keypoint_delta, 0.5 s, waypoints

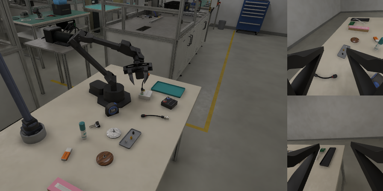R -589 396 29, 98 9 -15, -16 10 -98, 66. L -2 450 816, 10 41 -91, -98 18 -3, 48. Camera 667, 2 54 84, 100 -5 0

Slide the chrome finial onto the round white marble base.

L530584334409559594409586534
